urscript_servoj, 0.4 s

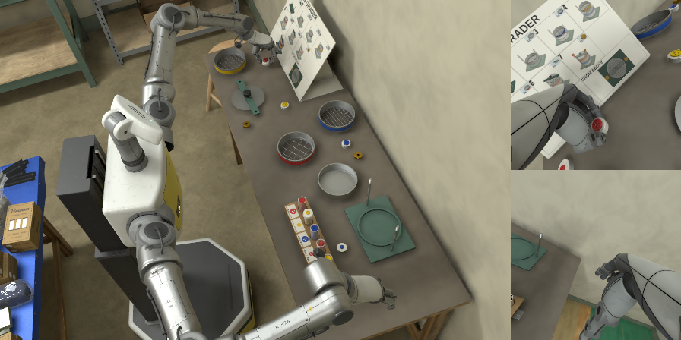R joints 75 93 -59 90 -87 66 -163, 622 -449 303, 0 0 -100, 100 0 0, 104, tips 9 -10 133, 25 112 135, 7 113 135, -11 113 131. L joints 69 102 -105 77 147 -28 -45, 486 761 45, 0 0 -100, -100 4 0, 24, tips 15 -30 134, 27 -71 135, 7 -70 135, -11 -46 61. Torso joints 649. Base. Camera 428 -920 1597, -2 58 -81, 99 -10 -10
servoj([1.3076, 1.6313, -1.0350, 1.5670, -1.5219, 1.1556, -2.8394]) # right
rq_move(0) # right
set_thumb([0.009, -0.010, 0.133]) # right
set_index([0.025, 0.112, 0.135]) # right
set_middle([0.007, 0.113, 0.135]) # right
set_ring([-0.011, 0.113, 0.131]) # right
servoj([1.2055, 1.7863, -1.8246, 1.3512, 2.5578, -0.4853, -0.7904]) # left
rq_move(196) # left
set_thumb([0.015, -0.030, 0.134]) # left
set_index([0.027, -0.071, 0.135]) # left
set_middle([0.007, -0.070, 0.135]) # left
set_ring([-0.011, -0.046, 0.061]) # left
set_torso([0.649])
set_base([0.000, 0.000, 0.0000])

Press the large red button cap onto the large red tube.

servoj([1.3080, 1.6296, -1.0352, 1.5654, -1.5225, 1.1560, -2.8396]) # right
servoj([1.3546, 1.9323, -1.8360, 1.7479, 1.9035, -0.4341, -0.0995]) # left
rq_move(233) # left
set_thumb([0.017, -0.059, 0.124]) # left
set_index([0.024, -0.054, 0.130]) # left
set_middle([0.007, -0.056, 0.130]) # left
set_ring([-0.011, -0.045, 0.061]) # left
set_base([0.000, 0.000, -0.0002])
